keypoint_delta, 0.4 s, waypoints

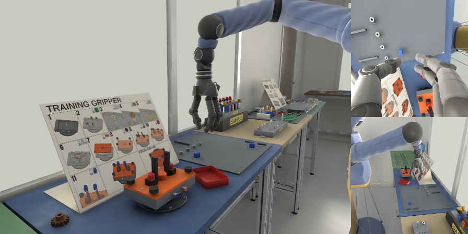R 109 206 897, 1 100 -3, 62 -3 -78, 32, tips 0 -31 177, 15 24 178, -15 24 178. Base. Camera 342, 0 19 98, 100 1 0

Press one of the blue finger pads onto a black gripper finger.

R475541521506500494495500509t500506499i500498499m500498500 B500500500
